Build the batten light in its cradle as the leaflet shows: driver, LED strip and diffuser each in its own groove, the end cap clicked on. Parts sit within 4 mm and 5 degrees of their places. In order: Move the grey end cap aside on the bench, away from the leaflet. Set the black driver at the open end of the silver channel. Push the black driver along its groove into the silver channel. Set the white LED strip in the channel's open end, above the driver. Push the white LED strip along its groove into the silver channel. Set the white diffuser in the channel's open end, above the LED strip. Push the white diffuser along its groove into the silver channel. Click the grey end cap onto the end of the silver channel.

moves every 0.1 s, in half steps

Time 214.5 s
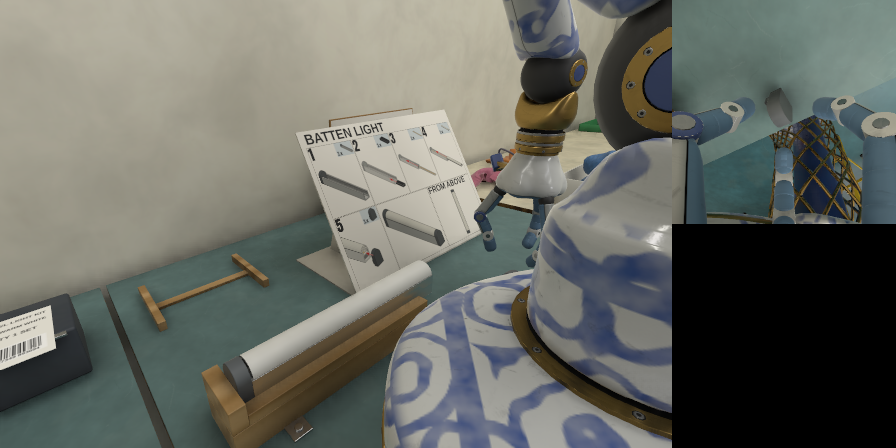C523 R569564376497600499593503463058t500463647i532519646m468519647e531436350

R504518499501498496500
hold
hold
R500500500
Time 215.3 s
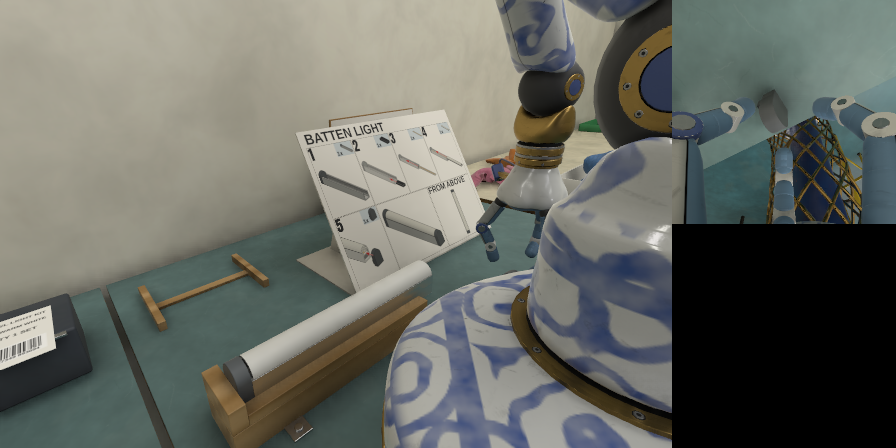C523 R571569375500600500592500461058t500463647i532519646m468519647e532438353

R499542498
R500548500500502500500
R500546500
R500536500
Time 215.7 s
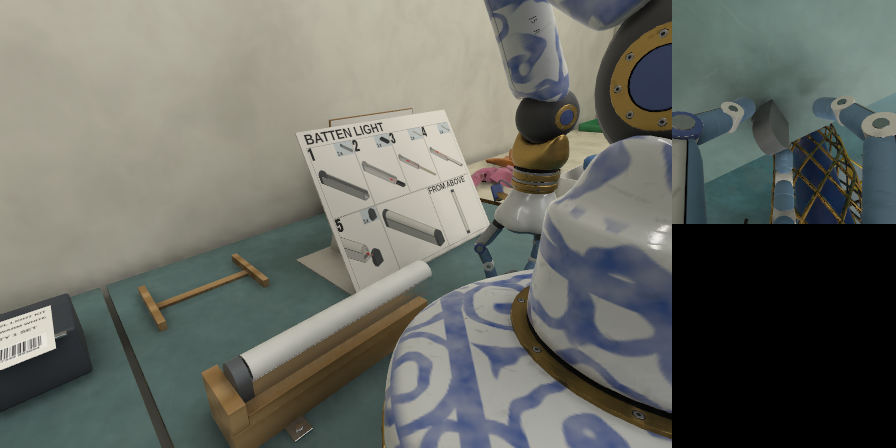C523 R571577374500600500591499460058t500463647i532519646m468519647e535444360

R500524500
R500510500
hold
R500500500
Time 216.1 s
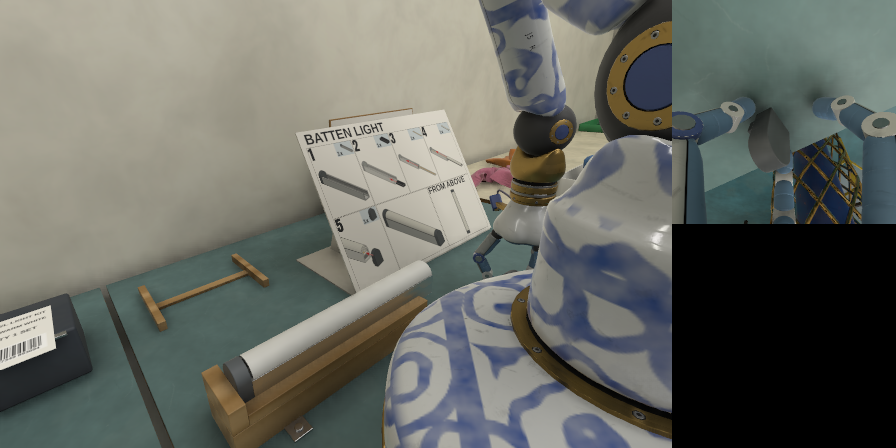C523 R571581374500600500592500460058t500463647i532519646m468519647e537446362

hold
Rt500503500i498499500m503498500
Rt500509500i493496500m508496500
Rt500512500i490494500m511494500
Rt500508500i493496500m507496500
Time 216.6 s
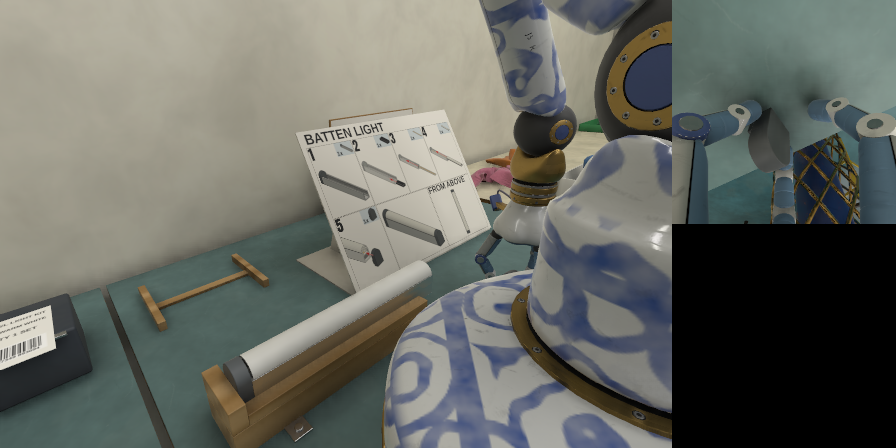C523 R571582374500600500591500460044t500471647i526515647m474515647e537446362

Rt500507497i492495497m509494496
Rt500515493i482490491m520488489
Rt500524488i474485483m529481481
Rt500524488i478487486m526479482
